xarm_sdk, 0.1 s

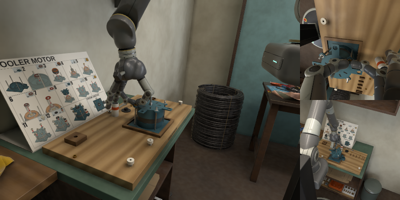R 558 -1 116, -15 -12 -98, 99 -8 -14, 3, tips 0 -15 158, 30 104 172, 0 11 160, -30 109 170. Camera 305 635 379, 28 -90 -34, -95 -32 6
arm.set_servo_cartesian([558.3, -0.8, 116.0, -172.0, 7.3, 86.3])
arm.set_gripper_position(16)
arm.move_thumb(0.0, -14.7, 157.7)
arm.move_index(30.3, 104.5, 171.5)
arm.move_middle(0.0, 11.5, 160.0)
arm.move_ring(-30.3, 109.0, 169.6)

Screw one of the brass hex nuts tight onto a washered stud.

arm.set_servo_cartesian([558.6, 0.2, 114.9, -176.3, 10.5, 58.1])
arm.set_gripper_position(0)
arm.move_thumb(0.0, -6.8, 152.7)
arm.move_index(30.3, 99.3, 174.1)
arm.move_middle(0.0, 0.0, 153.4)
arm.move_ring(-30.3, 110.7, 168.8)
